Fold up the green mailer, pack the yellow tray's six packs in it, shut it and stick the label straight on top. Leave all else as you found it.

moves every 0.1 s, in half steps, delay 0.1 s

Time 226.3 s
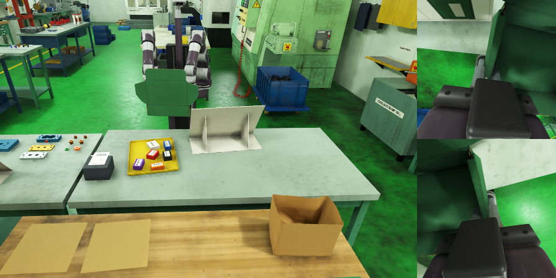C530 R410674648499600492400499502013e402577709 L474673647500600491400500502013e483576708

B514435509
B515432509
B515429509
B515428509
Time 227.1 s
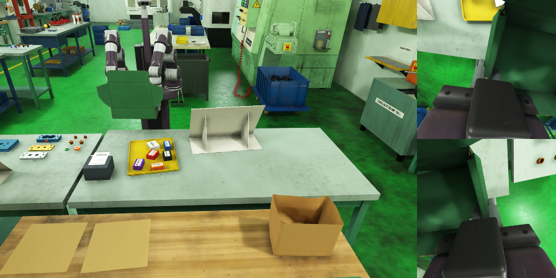C530 R359674634500600492400500496013e349577695 L423673637501600491400501496013e429576698

B512442507
B511448507
B510455506
B508462505
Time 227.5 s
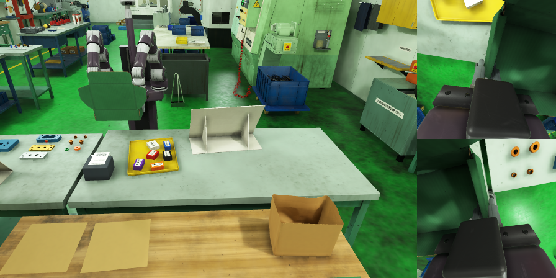C530 R337674627500600492400500494013e326577688 L400673631501600491400501494013e406576693

B506471504
B504480503
B502489501
hold
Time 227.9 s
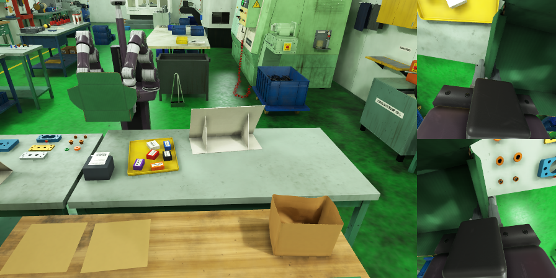C530 R326674623500600492400500493013e314577684 L389673628501600491400501493013e394576690

L504498503
hold
hold
hold
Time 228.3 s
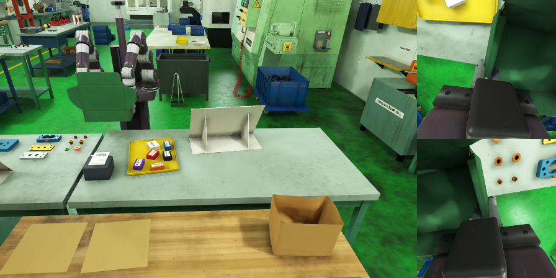C530 R326674623500600492400499493013e313577684 L389673628501600491400500493013e393576690

hold
hold
hold
B498500500
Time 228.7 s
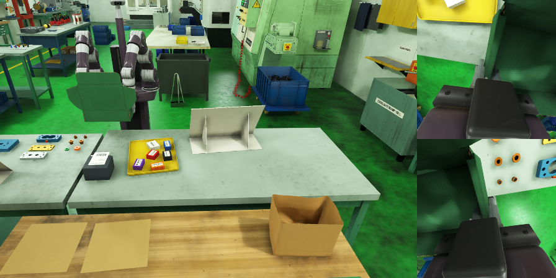C530 R326674623500600492400500493013e313577684 L389673628501600491400500493013e393576690

B491500500
B485500500
B486500500
hold
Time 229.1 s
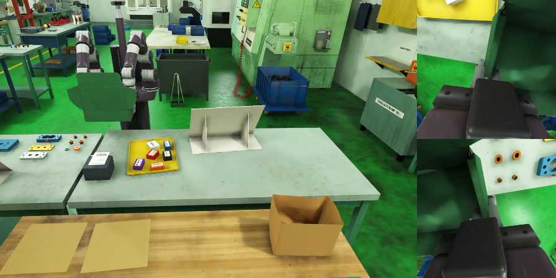C530 R325674626500600493400500493013e312577687 L389674630501600492400500493013e393576693

hold
hold
hold
hold
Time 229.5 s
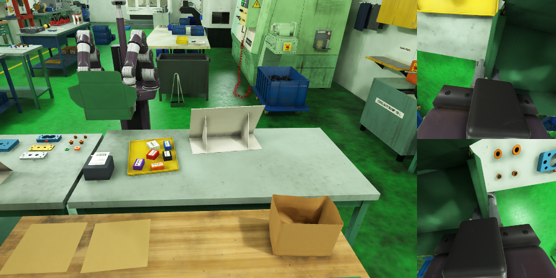C530 R325674628500600492400500493013e312577688 L389673633501600491400500493013e393576694

hold
hold
hold
hold
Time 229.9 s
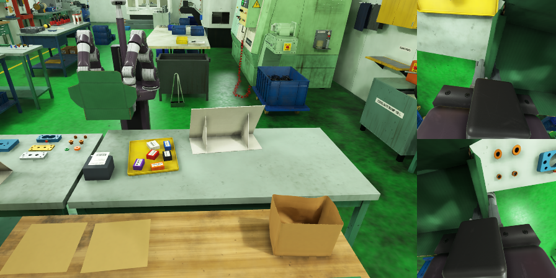C530 R325674628500600492400500493013e312577689 L388673633501600491400500493013e393576695

hold
hold
R500504504e500508500 L500504504e499508498
R499518503e501520497 L499518503e499520498
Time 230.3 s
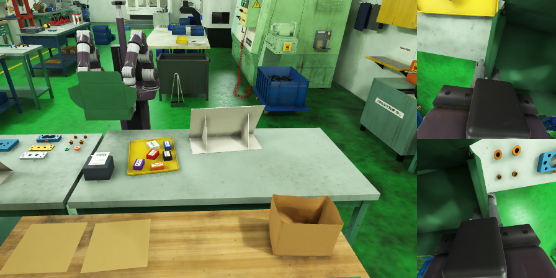C530 R325674628500600492400500493013e312577689 L389673633501600491400500493013e393576694

R501532502e501534497 L501532502e499534498
R500542500e501542497 L500542500e501542497
R501552502e502548495 L501552502e499548494
R499548503e500546496 L499548503e500546496
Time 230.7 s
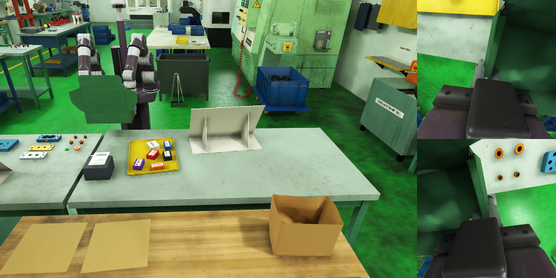C530 R325681628500600492400500493013e312583688 L389680633501600491400500493013e393582694

R499542503e500544500 L499542503e499544498
R499536503e500542500 L499538503e500542500
R501538502e500542500 L501540502e499544498
R501540502e501544497 L501540502e499544498
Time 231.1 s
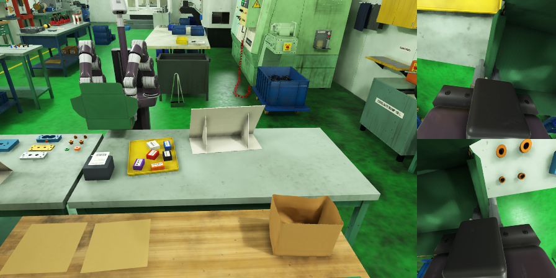C530 R325691628500600492400500493013e312592688 L388690633501600491400500493013e393591694

R501540502e500544500 L501540502e500544500
R499540503e500544500 L499540503e500544500
R499540503e500544500 L499540503e499544498
R499542503e501544497 L501540502e499544498
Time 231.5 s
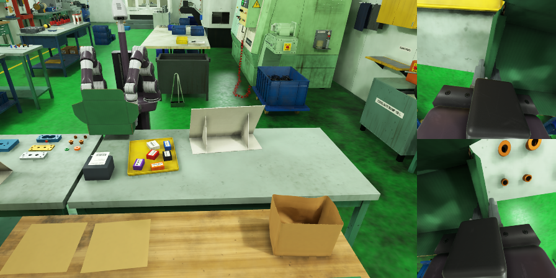C530 R325700628500600492400500493013e312601688 L389699633501600491400500493013e393600694

R501540502e501544497 L500540500e499544498
R501536502e500542500 L500536500e500542500
R501526502e500538504 L499526503e500538504
R501512502e499522503 L499512503e500522504
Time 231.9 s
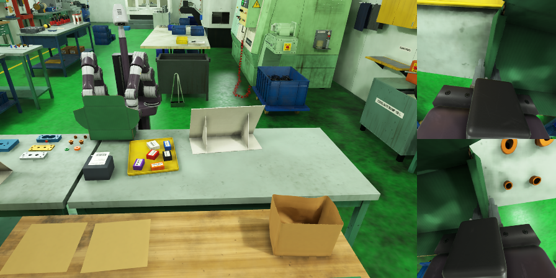C530 R325708628500600492400500493013e312610688 L389707633501600491400500493013e393609694

hold
hold
hold
hold
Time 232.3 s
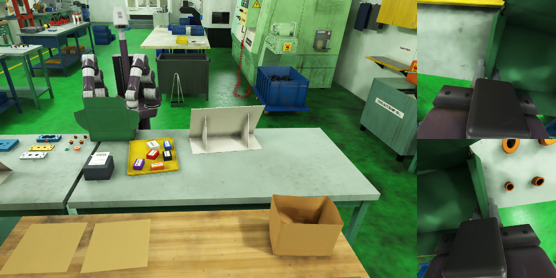C530 R325710628500600492400500493013e312613689 L389709633501600491400500493013e393612694

R500516504 L498518496500502500500
R502532508497498499508 L498534492500502500508
R503532505 L499532494498500501500
R502532504496498500500 L500536496498500501500
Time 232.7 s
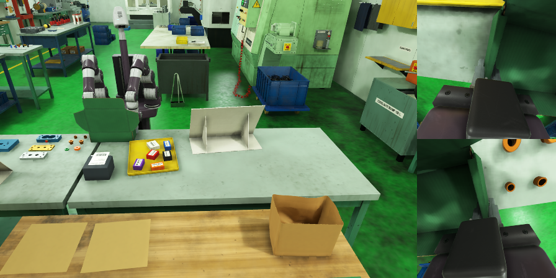C530 R325712628501600491400500493014e312613688 L388711632501600491400501494014e393613693

L499524498498500501500
hold
hold
R502506504490500498500 L500506500488500499500
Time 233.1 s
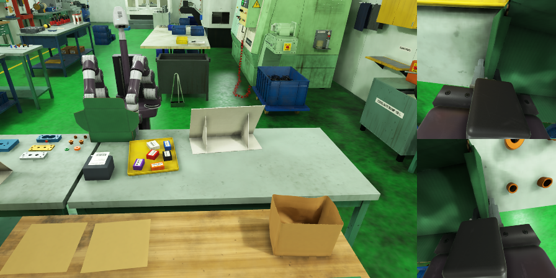C530 R325715629501599489400500493014e313614687 L388714632501599490400500494014e393614691

R501502502479500497500 L500502500475500499500
R501502502468500498500 L500502500466500499500
R501502502466498499500 L501502502465498497500
R499502503467498501500 L503502501468498498500
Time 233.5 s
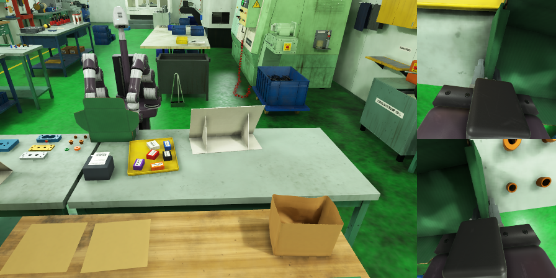C530 R325714628502597476400501493015e312612692 L388714631501597477400500495014e393612696

R499502503470500499500 L501502502469500500500
R499504503478500500500 L502504504475500499500
R502506504481498498490 L502506504482500500490
L500510504
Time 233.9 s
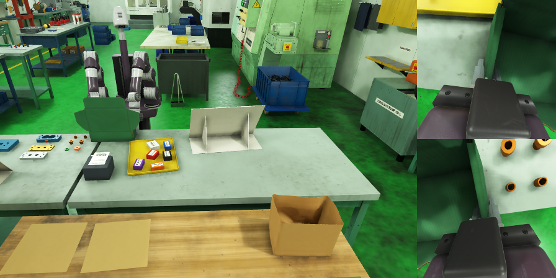C530 R325714628503591458400500493014e312610698 L388713631503591458400500494014e392609702

R499510503491498500500 L501512502492500502500
R500500500500500500500 L502500499500500500500
L501500497
R502500495500498500500
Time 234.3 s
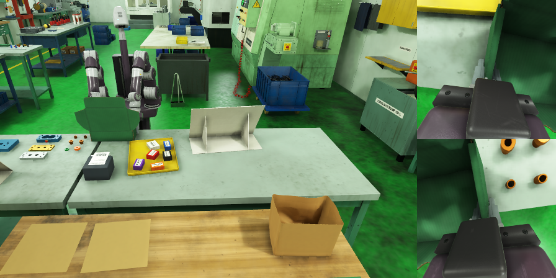C530 R326714630503590457400500493014e311609699 L388713632503590456400500494014e392609702

hold
hold
R502500499497500499515 L499500498500502500514
R502500499497500499507 L497500499500502500507
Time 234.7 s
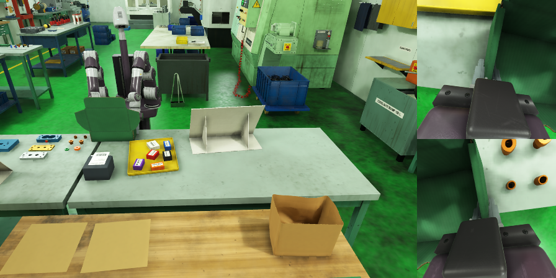C530 R326714629503590458400500493013e311609699 L388713632503590457400500494013e392609703

R500502500500498500520 L498502501500500500516
R498500501 L500500500
R497496499 L503496501
R497494499 L502494499
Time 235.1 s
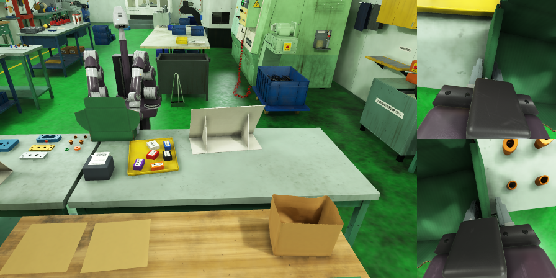C530 R326713629504591458400500492040e312609698 L388713632503590457400500494020e392609702

hold
hold
hold
hold
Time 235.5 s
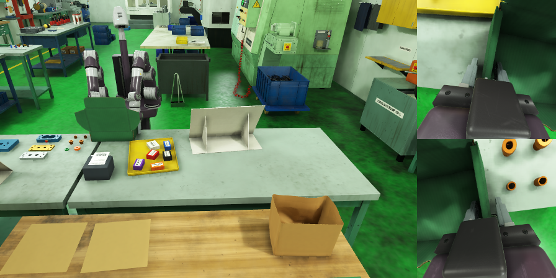C530 R326713629503590457400500492040e311609699 L388712632503590457400500494040e392609703

hold
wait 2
L502498504
hold
hold
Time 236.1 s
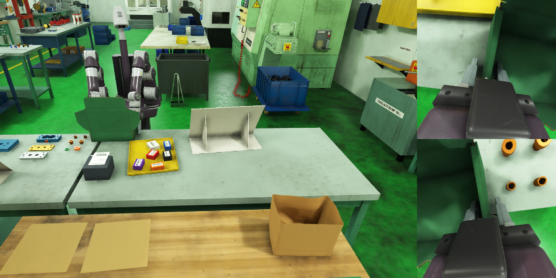C530 R326713629503590457400500492040e311609699 L388712632503590457400500494040e392608703

hold
R500496500 L499496503
R501486502e501488497 L499488503e499488498
R499474503e501474497 L501476502e500474496
R499464503e501462497 L501464502e500462496
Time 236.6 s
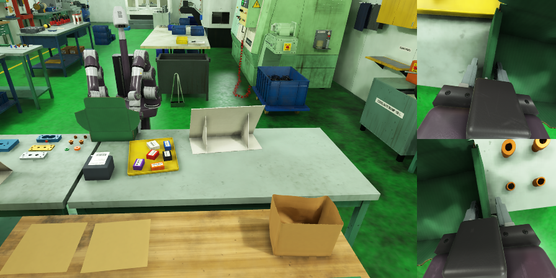C530 R326711629503590457400500492040e311608699 L388710632503590457400500494040e392608703

R500456500e500458500 L501454502e500458500
R501446502e498454505 L498444501e501452506
R499446503e498452505 L498446501e500454504
R499448503e499454503 L499450503e501454502
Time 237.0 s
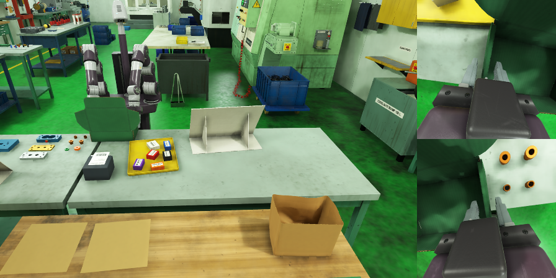C530 R326701629503590457400500492040e311599699 L388700632503590457400500494040e392599704

R500454500e500456500 L501454502e500456500
R500454500e502456499 L500454500e500456500
R501458502e501456497 L501458502e500458496
R501454502e500454500 L501454502e499454498
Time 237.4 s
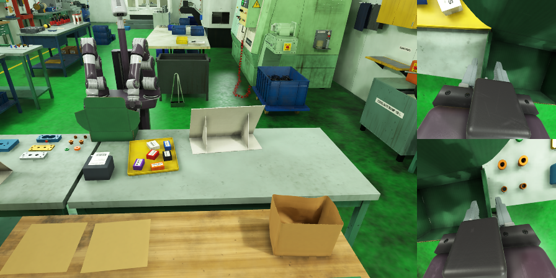C530 R326692629503590457400500492040e311590700 L388691632503590457400500494040e392589704

R501452502e500454500 L501452502e500454500
R499452503e500454500 L499452503e500456500
R499454503e499456498 L499454503e499456498
R498456501e501456497 L500456500e499456498
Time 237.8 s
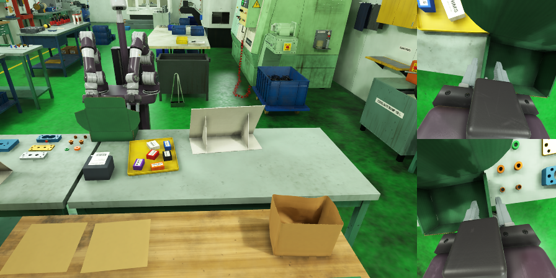C530 R326682629503590457400500492040e311580700 L388681632503590457400500494040e392580704

R500454500e501456497 L501456502e499456498
R501454502e502456499 L499454503e499456498
R501454502e500454500 L499452503e499454498
R499452503e500454500 L499452503e499454498
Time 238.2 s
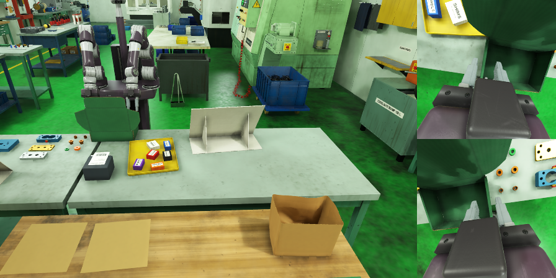C530 R326673629503590457400500492040e311571700 L388672632503590457400500494040e392570704

R499456503e501454497 L501456502e501456497
R499464503e501460493 L501464502e498460492
R501476502e503470492 L501476502e498470492
R501486502 L499486503
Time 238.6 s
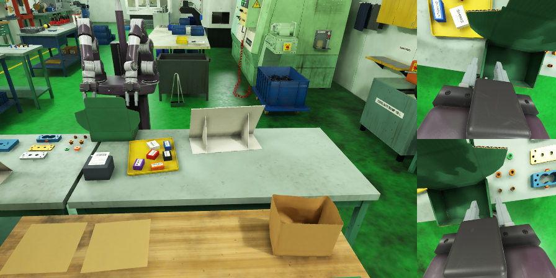C530 R326665629503590457400500492040e311561699 L389664632503590457400500494040e392561703

L499494503
hold
hold
hold
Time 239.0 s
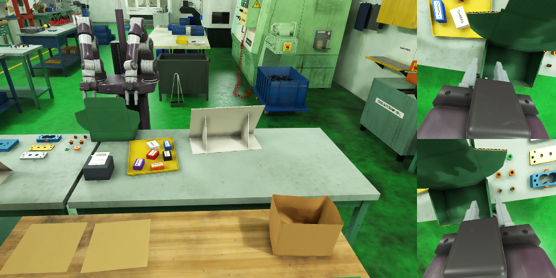C530 R326664629503590457400500492040e311559699 L388663632503590457400500494040e392559703

R473500513503500501500 L497498508503500501496
R442500527507502501503 L494500514507500501488
R411500540513502500500 L488500521509500500500
R390502548516500501495 L486500525511500499492
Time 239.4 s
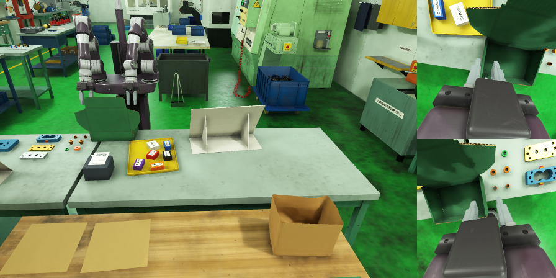C530 R318664632503592460400500493043e309558700 L388663634502591460400500494028e392559703

R381504553518500500500 L485500528513500500500
R378502552519500502500 L485500528514500502492
R379502554520502504500 L487500527514500502500
R377504554518502504500 L487502529513500500495
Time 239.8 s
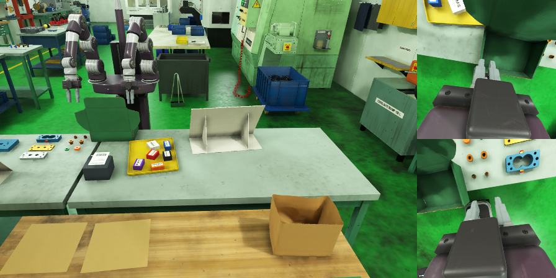C530 R293665642503596472400501492038e300556703 L384663639502595468400500494012e391558704

R377504554518502504500 L487502529513500500500
R378502556520502504503 L487500527512502501495
R378502556520502504500 L489500523510502502500
R383502552520500504495 L493500517507500501500
